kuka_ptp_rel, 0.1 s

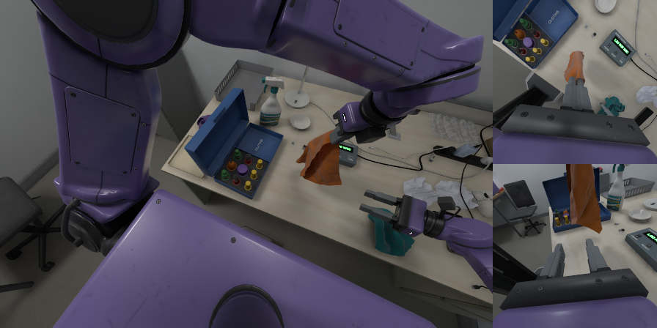R joints 133 102 27 116 130 69 -116, 390 -253 197, 13 94 -33, 99 -14 1, 42. L joints 150 -9 56 87 118 85 74, 436 -74 362, 22 14 -97, 52 -85 0, 2. Torso joints 750. Base. Head 25 62. Camera 108 27 697, 43 20 -88, 42 -91 0

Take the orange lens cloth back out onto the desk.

R: PTP_REL {A1 0.59, A2 -5.36, A3 -0.18, A4 0.45, A5 2.16, A6 -2.21, A7 1.44}
R: GRIP(39.5)
L: GRIP(0.3)
